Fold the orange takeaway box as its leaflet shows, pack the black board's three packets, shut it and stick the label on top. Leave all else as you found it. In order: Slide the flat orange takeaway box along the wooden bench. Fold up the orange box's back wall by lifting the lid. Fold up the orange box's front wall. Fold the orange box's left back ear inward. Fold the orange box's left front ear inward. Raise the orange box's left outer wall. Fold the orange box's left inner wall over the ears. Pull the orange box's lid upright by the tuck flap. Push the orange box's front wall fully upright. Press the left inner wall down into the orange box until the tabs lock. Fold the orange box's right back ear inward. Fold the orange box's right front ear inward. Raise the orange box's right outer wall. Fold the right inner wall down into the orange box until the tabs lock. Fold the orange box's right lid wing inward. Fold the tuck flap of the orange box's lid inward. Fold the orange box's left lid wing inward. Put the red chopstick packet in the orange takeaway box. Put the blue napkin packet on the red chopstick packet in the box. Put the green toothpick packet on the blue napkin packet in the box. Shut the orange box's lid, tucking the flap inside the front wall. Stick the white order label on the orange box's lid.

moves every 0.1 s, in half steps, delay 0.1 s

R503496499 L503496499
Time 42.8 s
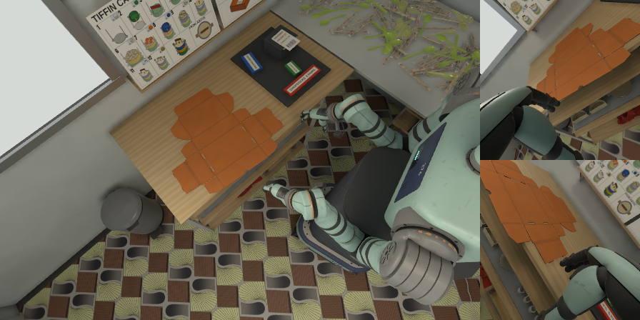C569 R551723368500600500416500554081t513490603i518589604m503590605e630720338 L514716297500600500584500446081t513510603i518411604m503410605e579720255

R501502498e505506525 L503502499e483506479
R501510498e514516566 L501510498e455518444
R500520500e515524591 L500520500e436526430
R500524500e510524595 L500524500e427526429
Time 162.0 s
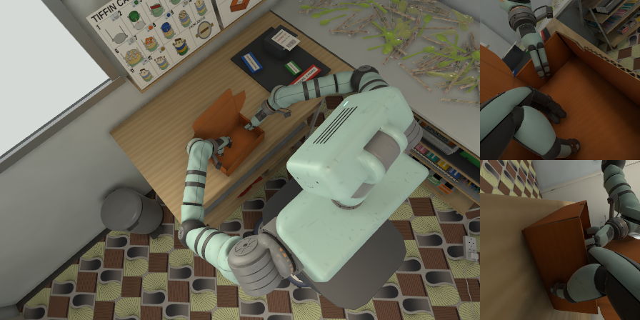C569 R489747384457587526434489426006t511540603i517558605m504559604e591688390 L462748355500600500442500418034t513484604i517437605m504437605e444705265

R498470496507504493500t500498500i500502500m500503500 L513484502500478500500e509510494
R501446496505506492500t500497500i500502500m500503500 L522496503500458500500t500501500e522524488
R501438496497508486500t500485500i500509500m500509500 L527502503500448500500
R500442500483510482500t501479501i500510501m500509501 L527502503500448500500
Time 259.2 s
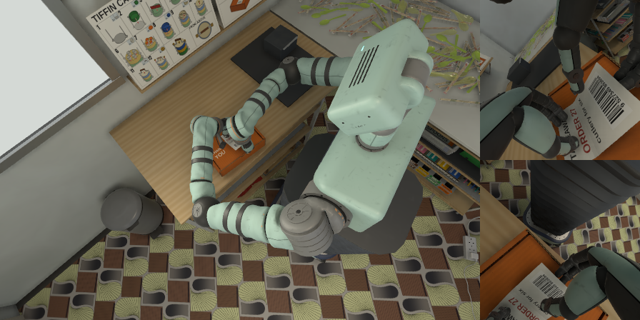C569 R481723353461576552546565439034t512517604i517567603m504560606e529682400 L469732368500600500437500422026t513480604i518442605m504442605e459686280

Ri500494503
R506494494
R510490488m500501500 Lt499500500m499497502
R516484482m500498500e494496494 Lm499497502
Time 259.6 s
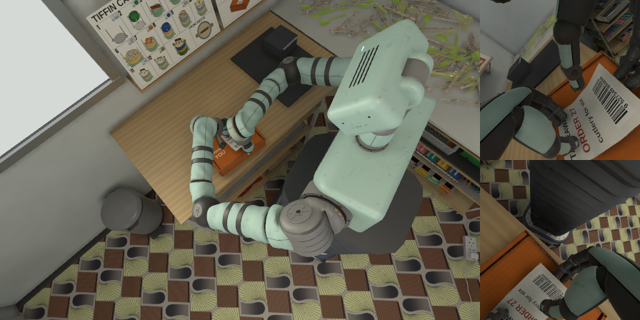C569 R482723352461576552546565439036t512516604i518563605m503565605e529682399 L469732368499600500437499422027t513480604i518441605m504441605e459686280

R525474473m500497500e490488493 Li501497501
R535456468
R544444476 Lm500496502
R551458514
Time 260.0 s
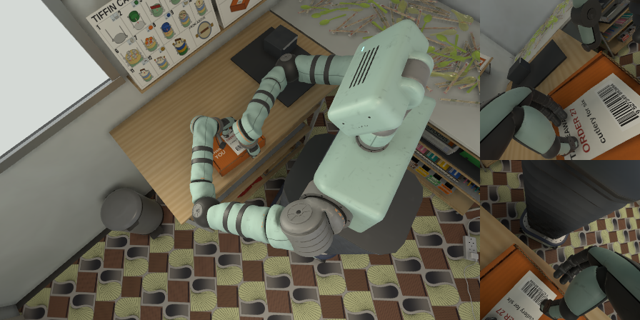C569 R488715346461576552546565439034t512516604i517562605m503563605e526677399 L469732368499600500437500422027t512480604i518440605m503441605e459686280

R553476554 L500504500i500498501
R556484572e547494571 L502490501
R556488575e557500570 L504478498i500499500
R553490575e562496569 L518482480i500502499m499500500
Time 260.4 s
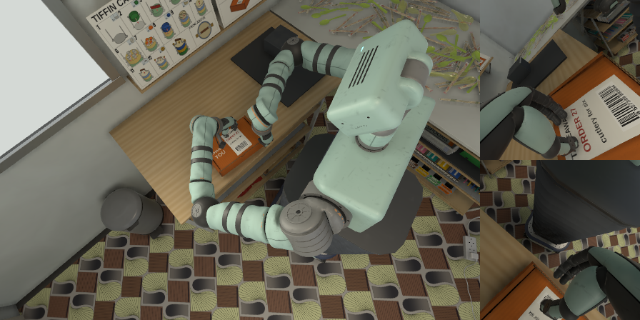C569 R500710357461576551546565439034t512516604i517562605m503562605e531672410 L469730368499600499438499422030t512480604i518438606m503438607e459686280

R555488574e569494566 L530498465m500502499
R557488570 L523514472
R554488571 L509522489i500501500m501502499
R552492574 L501516498
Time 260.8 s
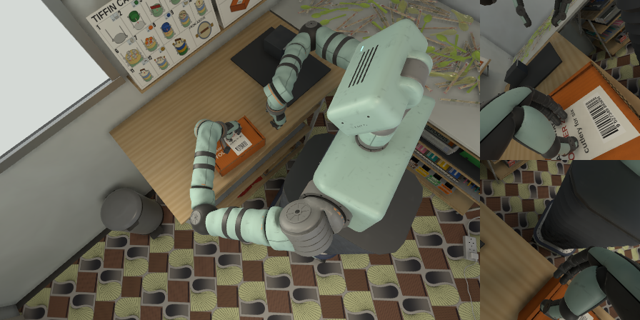C569 R512708373461576551546565439034t512516604i517562605m503562605e547670425 L473732363499600499438499422028t512480604i518440605m503440606e458687274

R550492571e588496545 L498504499
R531494544 L498490499
L502476494m500500501
L514482478
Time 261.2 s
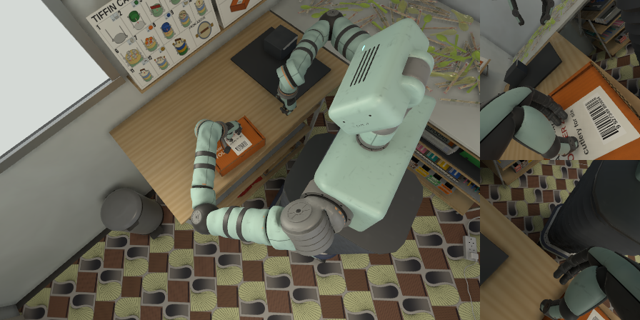C569 R520707385461577551546564439034t512516604i517562605m503562605e563669434 L473731363499600499438499422027t512480604i518441605m504441605e459687274

L527500465
L522514474
L508522491500502500500
L503514499
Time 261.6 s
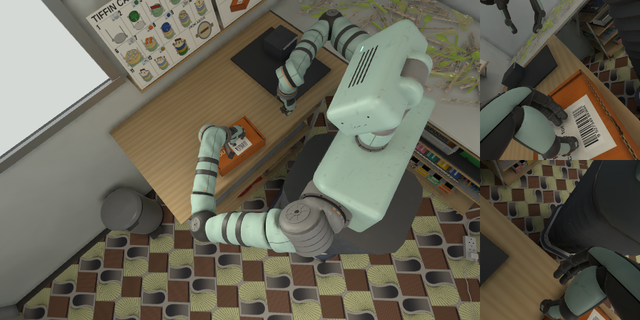C569 R520707385461576552546565439034t512516604i517562605m503562605e563668434 L477732358499600499437499422027t512480604i518441605m504441606e458687269

L500504500m500499500
L498490499
L502476494
L516480479
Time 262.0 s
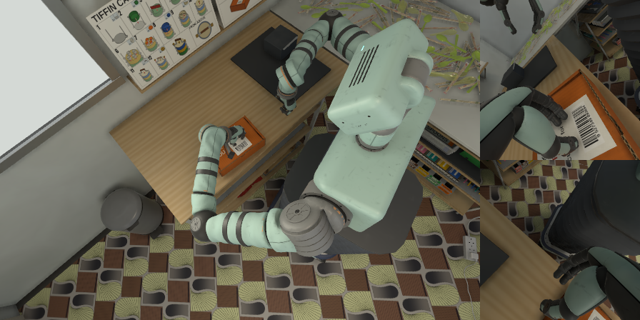C569 R520707385461577552546564439034t512516604i517562605m503562605e563669434 L477731358499600499437499422027t512480604i518441605m504441605e458688269

L529498466
L524514475
L508522491
L500516500
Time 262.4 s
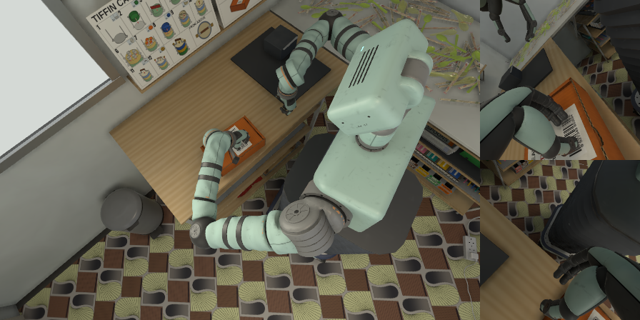C569 R520707385461576552546565439034t512516604i517562605m503562605e563668434 L481732353499600499437499422027t512480604i518441605m504441605e458688265

hold
L498502499
L498496499
L498486499i499498500m499498501
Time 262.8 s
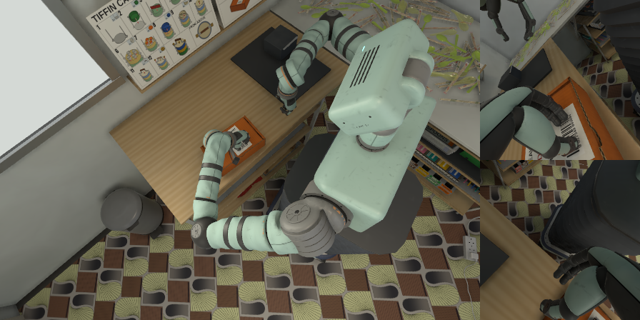C569 R520707385461576552546564439034t512516604i517562605m503562605e563669434 L481732353499600499437499422026t512480604i518442605m504442605e459688265

L498472496
L487450487i500499500m500500501
L473434475i500501500m500501500
L459438464i500501500
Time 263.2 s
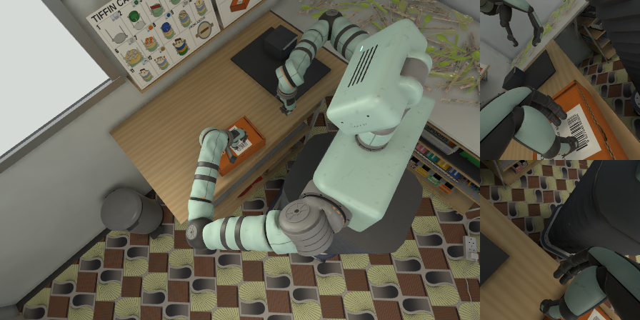C569 R520707385461577552546564439034t512516604i517562605m503562605e563668434 L479726352499600499437499422028t512480604i517440605m503440606e457684264

L447448456
L442458450
L440462449
L440464449
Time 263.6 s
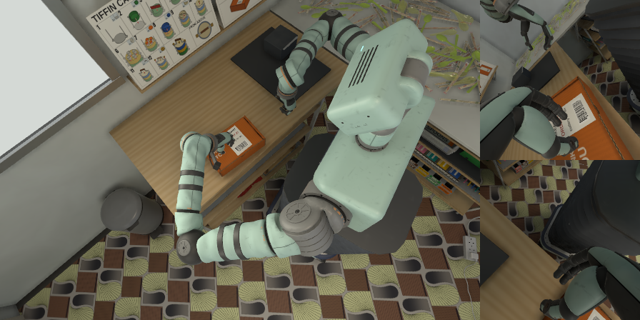C569 R520707385461576552546564439034t512516604i517562605m503562605e563668434 L466714342499600499437499422027t512480604i517441605m503441605e454675254

L442464450
L442464450
L444466454
L468480472
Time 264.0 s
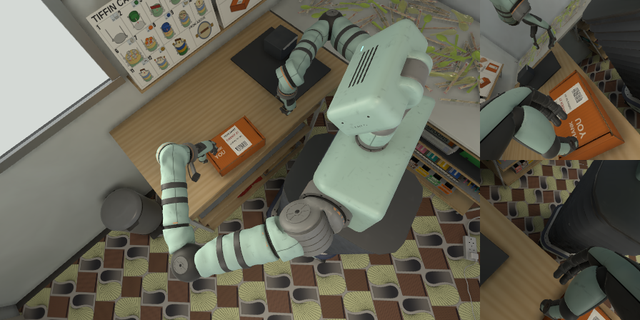C569 R520707385461576552546564439034t512516604i517562605m503562605e563668434 L452706331499600499437499422027t512480604i517441605m503441605e453668245

L491492492
hold
hold
hold
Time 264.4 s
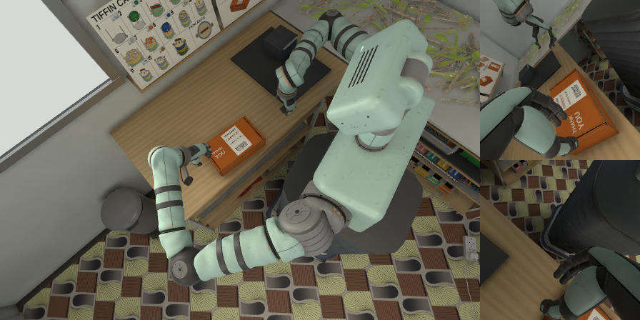C569 R520707385461576552546564439034t512516604i517562605m503562605e563668434 L449705328499600499437499422027t512480604i517441605m503441605e454666243

hold
hold
hold
hold
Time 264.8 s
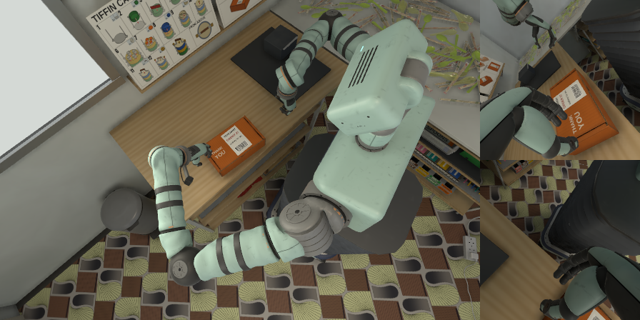C569 R520707385461576552546564439034t512516604i517562605m503562605e563668434 L449705328499600499437499422027t512480604i517441605m503441605e454666243

hold
hold
hold
hold
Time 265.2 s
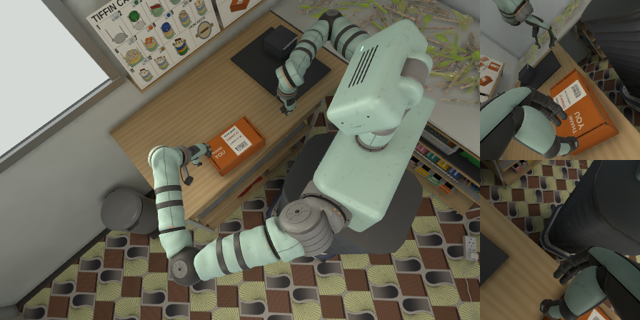C569 R520707385461576552546564439034t512516604i517562605m503562605e563668434 L449705329499600499437499422027t512480604i517441605m503441605e454666243

done
